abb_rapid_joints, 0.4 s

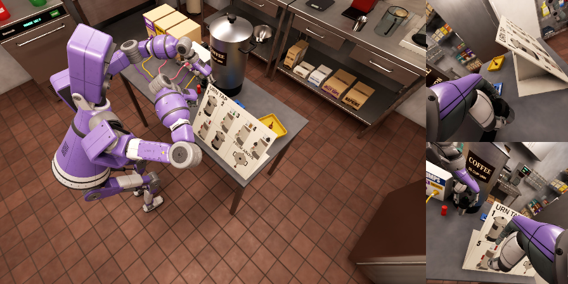R joints 143 58 -80 133 80 -101 84, 436 -181 1075, 0 0 -100, 97 -22 0, 20, tips 15 22 124, 15 71 125, 7 44 74, -10 40 66. L joints 122 17 -77 69 91 -66 -9, 624 -40 1000, 0 0 -100, -51 86 0, 36, tips 15 -21 124, 24 -72 126, 7 -72 126, -10 -43 56. Torso joints 360. Base. Camera 124 -765 1872, 31 39 -87, 79 -61 0
T_ROB_R: MoveAbsJ [142.7,57.9,-79.7,133.1,80.3,-101.0,84.3], vmax, fine, tool0;
T_ROB_R: g_MoveTo 20.5;
T_ROB_R: Set_thumb [15.0,22.0,124.4];
T_ROB_R: Set_index [14.9,71.2,125.2];
T_ROB_R: Set_middle [6.7,43.9,73.7];
T_ROB_R: Set_ring [-9.8,40.4,65.7];
T_ROB_L: MoveAbsJ [122.3,17.4,-76.8,69.0,91.0,-66.3,-8.8], vmax, fine, tool0;
T_ROB_L: g_MoveTo 36.0;
T_ROB_L: Set_thumb [14.8,-20.6,124.1];
T_ROB_L: Set_index [23.5,-71.6,125.5];
T_ROB_L: Set_middle [6.6,-71.5,125.7];
T_ROB_L: Set_ring [-10.4,-42.8,55.8];
Set_torso [359.6];
Set_base [0.0,0.0,0.0];

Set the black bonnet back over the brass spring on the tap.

T_ROB_R: MoveAbsJ [142.8,57.7,-79.7,133.0,80.4,-101.1,84.5], vmax, fine, tool0;
T_ROB_R: Set_thumb [15.1,22.0,124.4];
T_ROB_R: Set_index [14.8,71.1,125.2];
T_ROB_R: Set_middle [6.6,44.0,74.0];
T_ROB_R: Set_ring [-9.9,40.4,65.2];
T_ROB_L: MoveAbsJ [121.2,8.9,-70.6,47.6,104.2,-79.3,-48.4], vmax, fine, tool0;
T_ROB_L: g_MoveTo 37.9;
T_ROB_L: Set_thumb [14.9,-19.1,124.2];
T_ROB_L: Set_index [23.7,-72.9,125.5];
T_ROB_L: Set_middle [6.5,-73.3,125.8];
T_ROB_L: Set_ring [-10.6,-42.0,56.5];
